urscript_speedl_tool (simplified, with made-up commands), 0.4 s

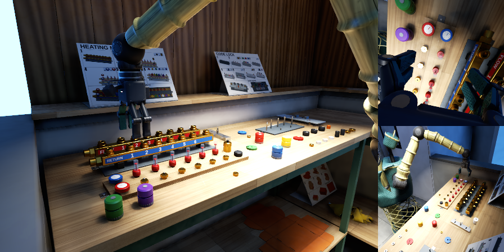R -163 176 637, 0 100 0, -57 0 82, 100. Base. Camera 1218, 0 25 97, 100 0 0

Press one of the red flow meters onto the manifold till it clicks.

speedl(in_tool([0.002, -0.001, 0.202, -0.01, 0.00, 0.00]), a=5)
rq_move(153)
set_base([0.000, 0.000, 0.000])
